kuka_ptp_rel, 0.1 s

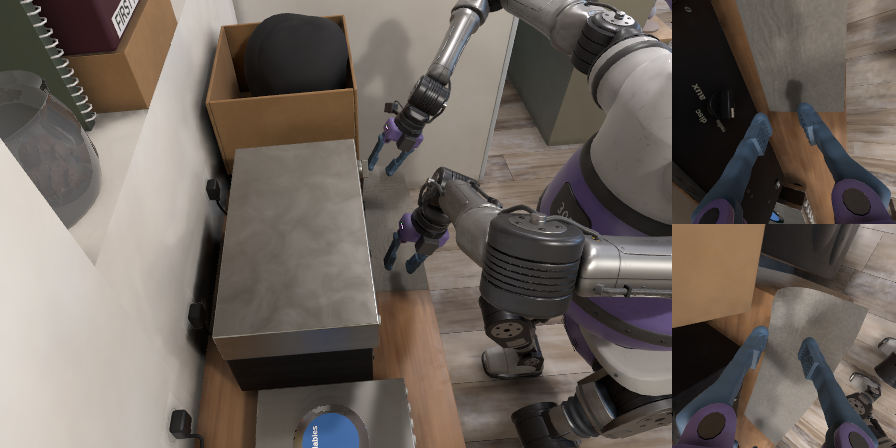R joints 96 70 -122 124 -133 51 -22, 462 -323 62, 49 4 -87, -87 -4 -49, 38. L joints 101 3 -120 101 72 -63 15, 460 -20 69, 38 -1 -93, -93 0 -38, 32. Torso joints 212. Camera 577 559 850, 1 -67 -75, -100 6 -6

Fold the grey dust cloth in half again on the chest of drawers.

R: PTP_REL {A1 -0.71, A2 3.98, A3 -0.70, A4 1.43, A5 -4.12, A6 -3.86, A7 -1.71}
R: GRIP(45.7)
L: PTP_REL {A1 1.75, A2 1.71, A3 0.65, A4 2.37, A5 2.34, A6 -0.23, A7 -0.74}
L: GRIP(35.2)
SET_torso({t1 1.0})
